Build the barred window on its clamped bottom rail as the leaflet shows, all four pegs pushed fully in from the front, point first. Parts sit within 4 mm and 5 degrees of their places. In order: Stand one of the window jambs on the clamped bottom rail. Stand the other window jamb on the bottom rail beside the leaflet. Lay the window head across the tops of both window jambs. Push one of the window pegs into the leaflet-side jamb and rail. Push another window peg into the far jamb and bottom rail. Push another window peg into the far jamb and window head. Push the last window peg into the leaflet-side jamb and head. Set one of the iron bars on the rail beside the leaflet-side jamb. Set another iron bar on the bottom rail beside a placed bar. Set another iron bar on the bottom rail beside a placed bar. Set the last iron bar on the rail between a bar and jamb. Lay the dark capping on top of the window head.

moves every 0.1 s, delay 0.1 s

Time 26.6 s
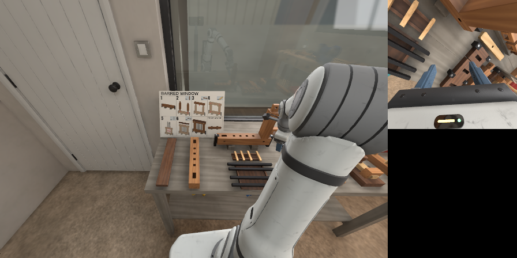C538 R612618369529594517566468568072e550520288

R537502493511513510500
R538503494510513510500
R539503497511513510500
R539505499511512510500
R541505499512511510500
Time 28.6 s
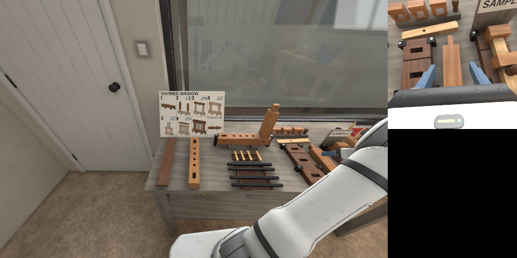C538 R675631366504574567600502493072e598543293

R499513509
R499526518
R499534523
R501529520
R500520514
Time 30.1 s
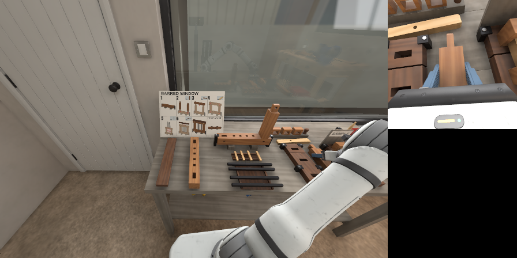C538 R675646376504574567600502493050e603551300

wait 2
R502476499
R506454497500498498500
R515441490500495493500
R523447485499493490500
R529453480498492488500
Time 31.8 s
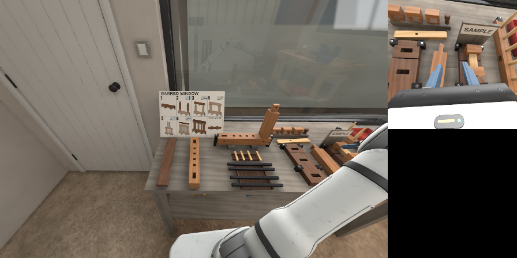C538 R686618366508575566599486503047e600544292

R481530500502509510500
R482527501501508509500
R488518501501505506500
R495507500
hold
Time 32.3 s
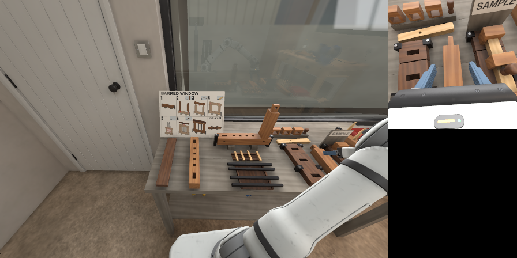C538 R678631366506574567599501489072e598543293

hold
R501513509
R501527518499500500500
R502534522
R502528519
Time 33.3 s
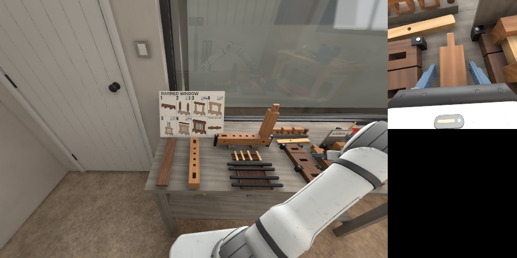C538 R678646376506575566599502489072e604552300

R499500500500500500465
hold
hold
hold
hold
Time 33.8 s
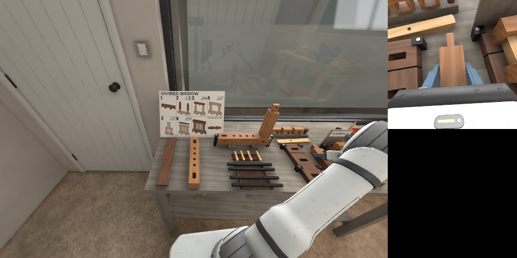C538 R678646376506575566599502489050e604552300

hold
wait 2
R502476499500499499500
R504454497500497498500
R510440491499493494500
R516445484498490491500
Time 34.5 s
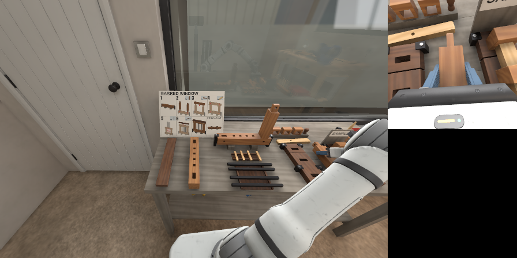C538 R679638375506574567600501491050e602549298

R521448477496488489500
R520449473495487488500
R517452470494487488500
R511455470492487488500
R500459475489488489500
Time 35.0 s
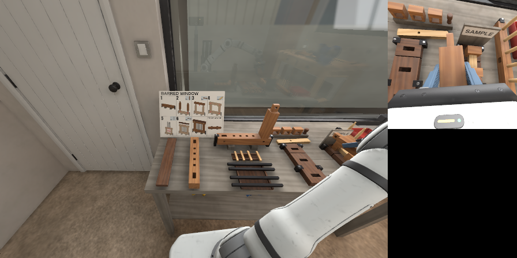C538 R688612364506577563598482512050e600544292

R488465483487489490500
R472477496485490491500
R458487506484491493500
R449497515485492494500
R446504517487493495500
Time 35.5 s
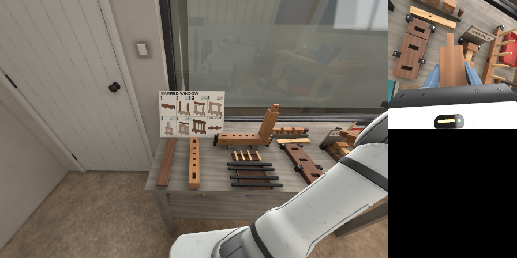C538 R679597358510588546589472536050e589536291

R445507517488494495500
R444507515489494494500
R444506512489492493500
R443506510490491493500
R443506509490491493500
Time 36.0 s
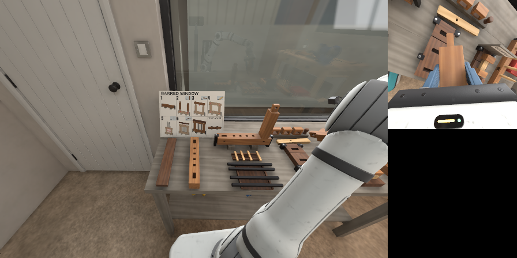C538 R651600365516595528581471552050e570526292

R443506509490490493500
R443505508490489493500
R443504509490488493500
R443503509489488493500
R444502510489487492500
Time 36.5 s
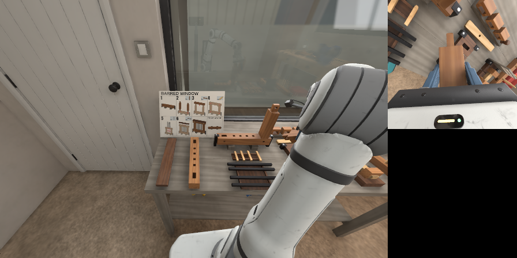C538 R622603369525596515565472570050e554521288

R445499512489487491500
R446496513488488490500
R447493515488489489500
R448491516489489488500
R450490518490489487500
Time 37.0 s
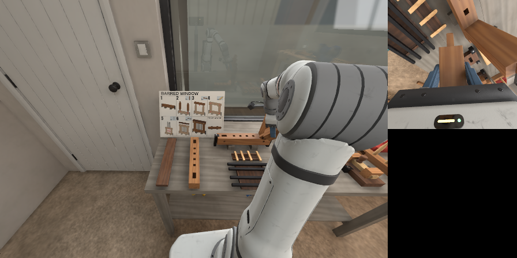C538 R594602375539592502544479588050e544520289

R451491521491489486500
R452494525491489486500
R452497528490488487500
R452501530490488488500
R452505530490489489500
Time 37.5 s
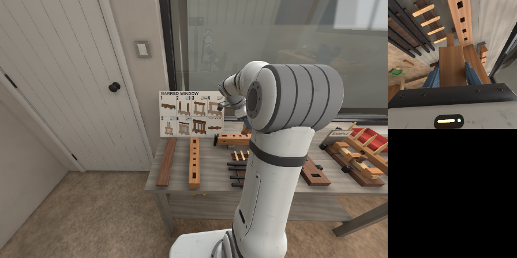C538 R569599386560580498521487597050e536522299

R451508528491490490500
R454512525492490491500
R468520516494493493500
R484527507
R496520501499499499500
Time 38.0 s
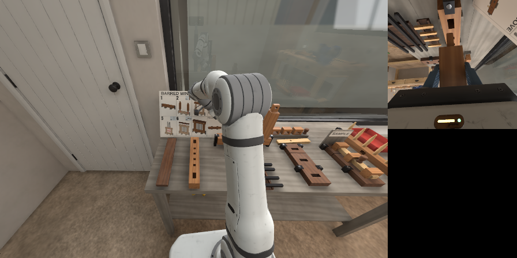C538 R547604399574568498502500600050e525531315

R499508500
R500500499
hold
hold
R501501500
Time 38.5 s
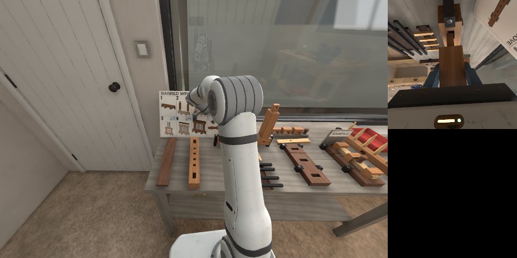C538 R545610399574567498501501600050e524532317

R501504501501501499500
R501505501
R500505500
R500505500
R500505500
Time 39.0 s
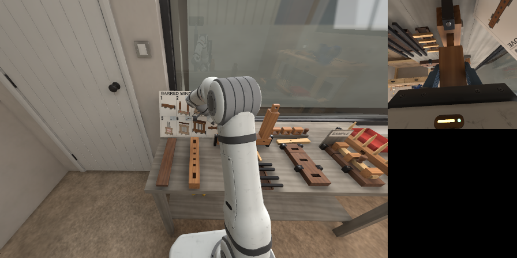C538 R546612400575566498502500600050e523533318

R500506499
R499506499
R499506499
R499506499
R499506499499500501500
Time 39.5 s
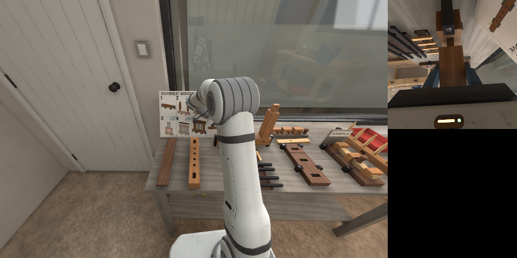C538 R546615400575566499502500600050e523533319

R499505499
R499505499
R499506499
R499506499
R499506499
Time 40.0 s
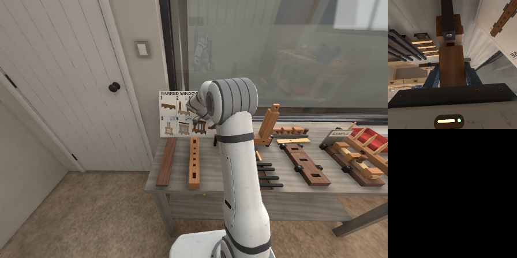C538 R546618400575566499502500600050e523534320

R499506499
R499506499
R499505499
hold
hold
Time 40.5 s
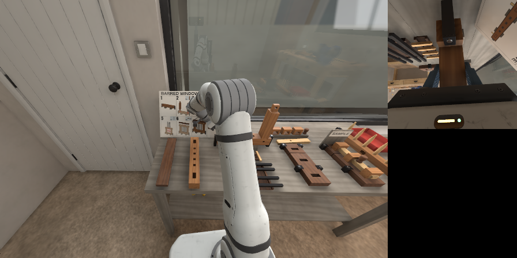C538 R546621400575566499502500600050e523535322

R500499500500500500500
hold
hold
hold
R500500500500500500518
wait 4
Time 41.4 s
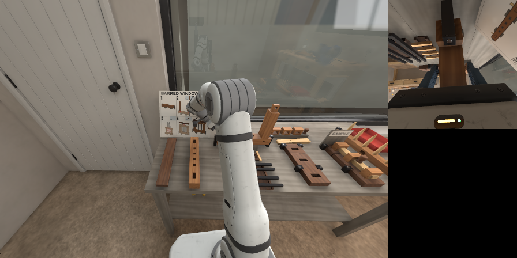C538 R546621400575566499502500600067e523535322

hold
R498499500500500500504
R481491499499499500500
R462482498498498500500
R460482496495493497500
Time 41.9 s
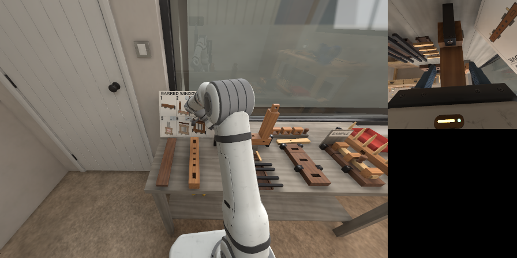C538 R541619399575566499501501600072e522535321

R472490495492488495500
R483496494490485494500
R486496493489484494500
R487497493489484493500
R487497494489484493500
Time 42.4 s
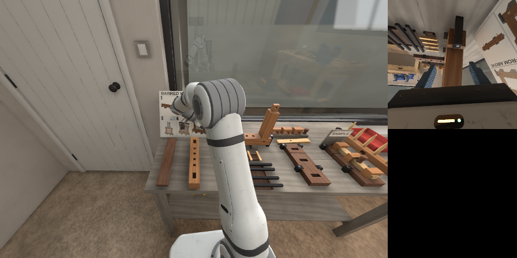C538 R529614397580560507479517596072e515534318

R487498494489484493500
R487497493489484493500
R488497494490485492500
R489496495490485492500
R491496495489485493500
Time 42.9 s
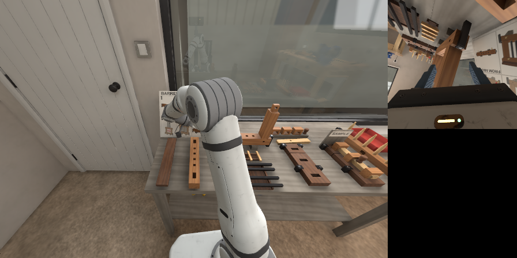C538 R523613394584552519458538582072e512532313

R492496495489484493500
R492496496489484493500
R493496497490485493500
R494496497490485493500
R495496497489484493500
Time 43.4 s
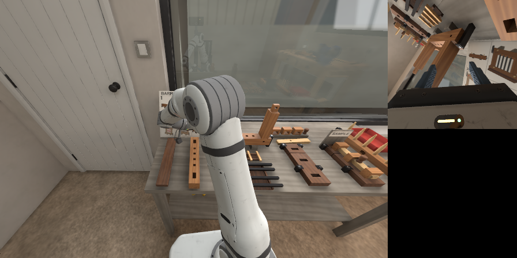C538 R519611392582546533444558559072e511530308

R496495497489484493500
R497495497489484493500
R498495497490485493500
R498496497490485493500
R498497497490484493500
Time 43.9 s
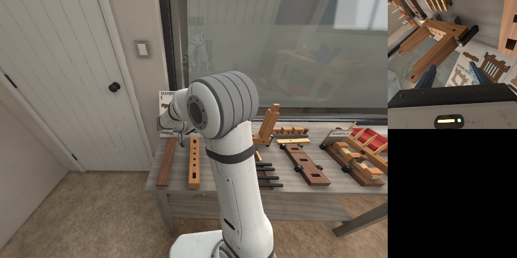C538 R517609390577544547440574530072e513526301

R497497497489484492500
R497496496490485492500
R497498496490485492500
R497498496490485492500
R497499495489485491500
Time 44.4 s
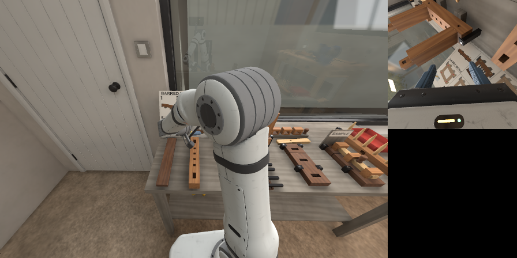C538 R516607388568544559447585499072e517523294

R496499495489485491500
R497500495489486492500
R498500496493491495500
hold
hold
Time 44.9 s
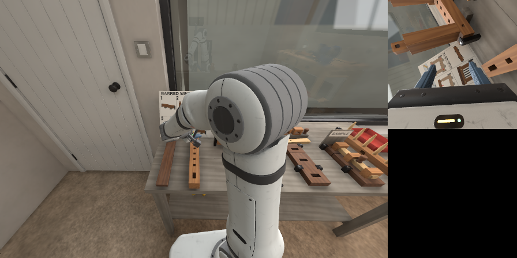C538 R514607386560546565460588475072e521521289

R500500500500500500500
R500500500499499500500
R499500499496495497500
R498501497492490493500
R497502494489486491500
R496502493489485491500
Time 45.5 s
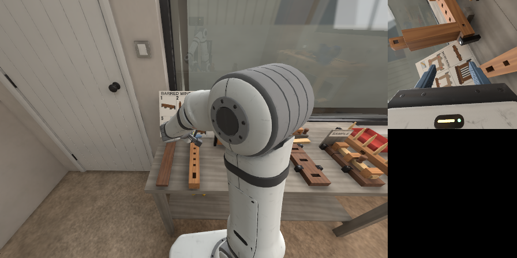C538 R514607386558547567466588467072e522520287

R497501493489486492500
R496501494489486492500
R497501493489485492500
R497502492489485491500
R496501493489485491500
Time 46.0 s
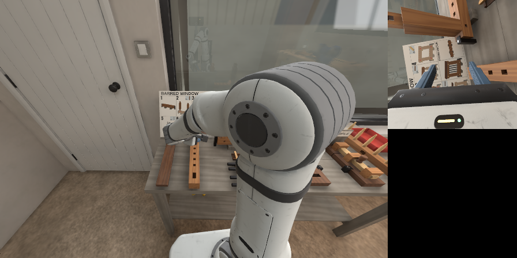C538 R512608382547553571491583444072e526519281

R495502493489485492500
R495501493490485492500
R495501493491484492500
R495500494491484492500
R495500493491484493500
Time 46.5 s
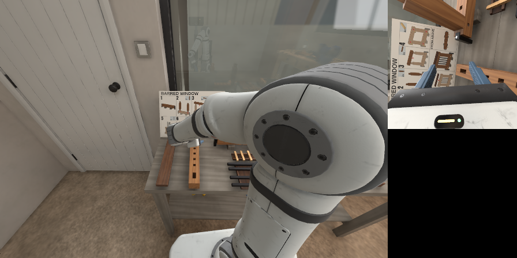C538 R510609379536560572520570432072e531518275

R495499493492483492500
R494500493492483492500
R495500493493483492500
R495500492493484491500
R496500492493484491500
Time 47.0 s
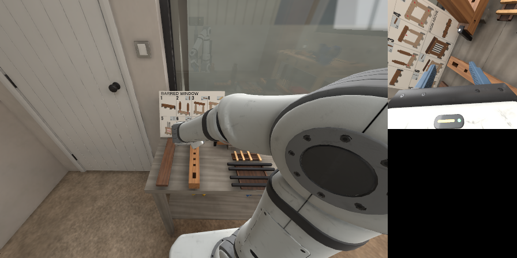C538 R507609375523566571549556433072e535517268

R496501492492484491500
R498503492492484490500
R499503492493484490500
R499503492493484490500
R499504492492484490500
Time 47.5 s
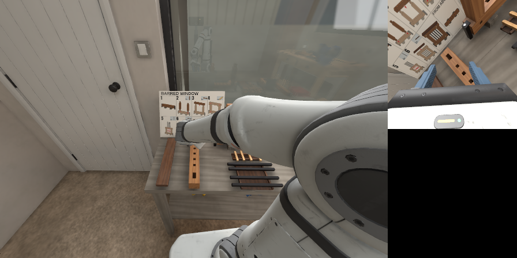C538 R505610371515572568574537444072e538517264

R498505491492484490500
R499505491492484491500
R499506491492484491500
R499506492491483491500
R497506492492483492500
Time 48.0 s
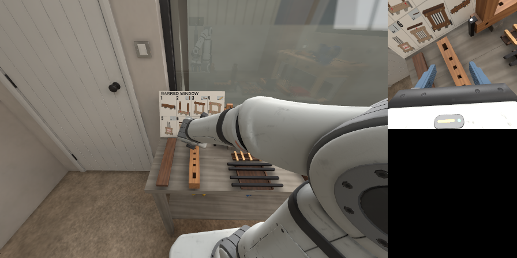C538 R505612367509579561592517465072e539517261

R496505492492483493500
R495504492493482493500
R495503493494482494500
R497502495497488496500
hold
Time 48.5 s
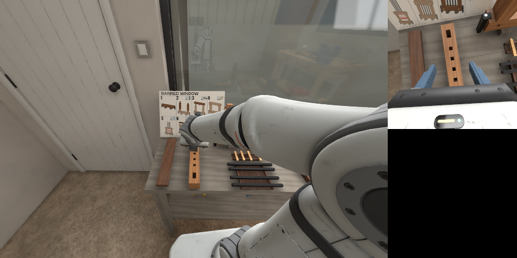C538 R503615363502586551600502493072e539517261

R499500500499499500500
hold
R500500500500500500500
hold
hold
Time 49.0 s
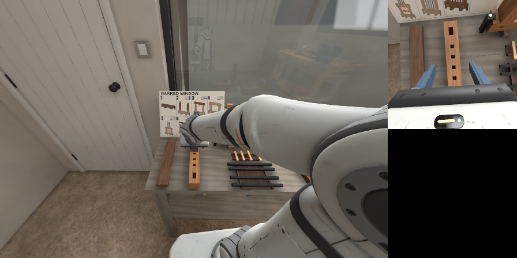C538 R502615362501586550600500498072e539517261

hold
R500504500e500504500
R500512500e500513500
R500521500e500520500
R500525500e500523501
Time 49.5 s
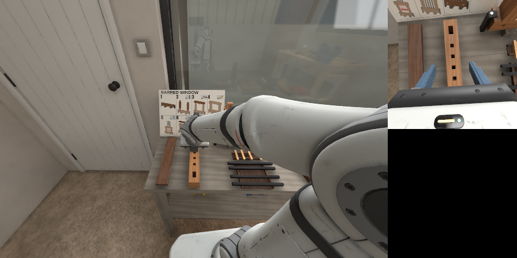C538 R502615362501586550600500498072e539516261

R500524500e500523500
R500519500e501522498
R500510500e501514498
hold
R500500500
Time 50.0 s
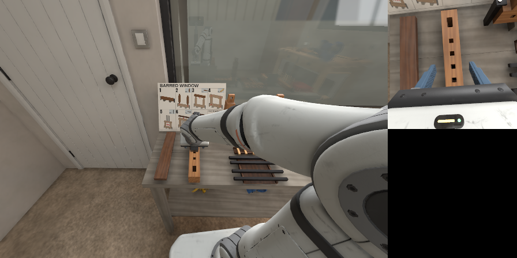C538 R502615362501586550600500498072e539517260

hold
hold
R500517507
R500533514
R500540518
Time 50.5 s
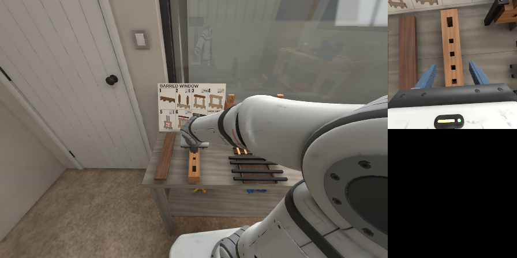C538 R502619364501586551600500498072e538517263

R501534515
R501525511
R500517508
R500508504
hold
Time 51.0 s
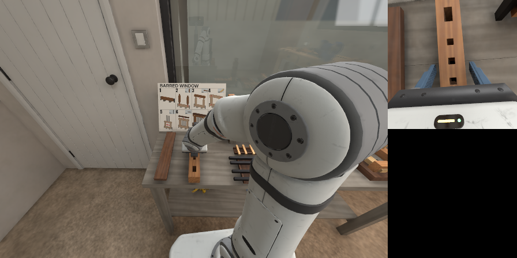C538 R503633370501586550600500498072e531518278

hold
R500500499500500500465
hold
hold
hold
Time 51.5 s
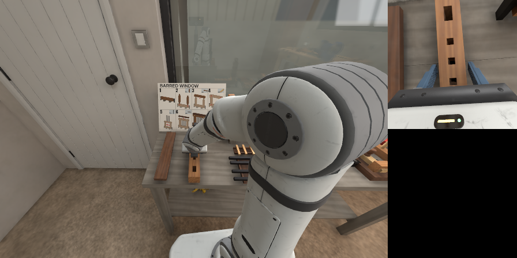C538 R503633370501586551600500498062e531518279

hold
hold
hold
hold
R502477500500501500500
R504456496500502500500
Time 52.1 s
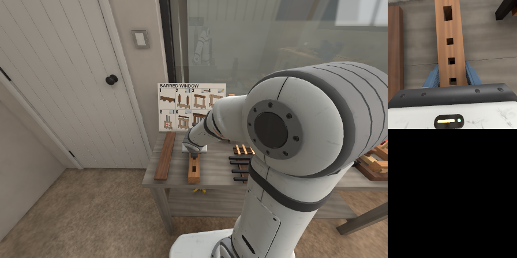C538 R503633370501586550600500497050e531518279

R510445486500505500500
R516450476500510500500
R521454470501513500500
R524456467501514500500
R527458469500515500500
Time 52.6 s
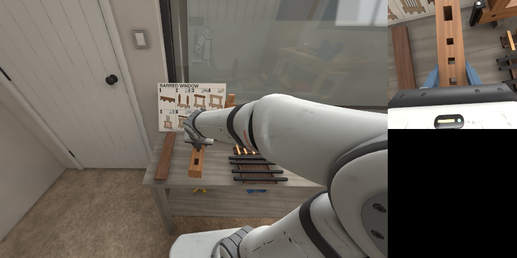C538 R510609360508586550599500483050e540517257

R529458473500517500500
R531460480500519500500
R533462488500519499500
R533467498500520499500
R534470506501520499500
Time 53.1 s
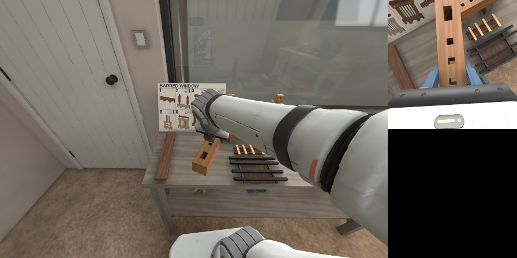C538 R525589350523587544589500454050e548521240

R534474514501520499500
R534476519500520499500
R534478522500520499500
R534479523501520499500
R534479523501520499500
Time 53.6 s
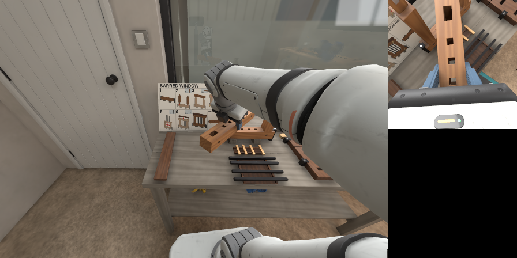C538 R541577358537587533568499427050e541519245

R533478523501520499500
R533479523500520499500
R533479523500520499500
R533479523500519499500
R532479522501519499500
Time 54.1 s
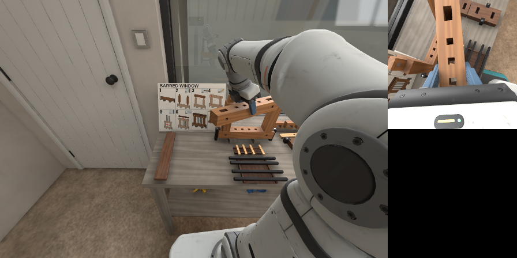C538 R558568369546587518539499408050e537517263

R532479521501519499500
R531479521501520499500
R531479522500519499500
R529481520500518500500
R519487513500511500500
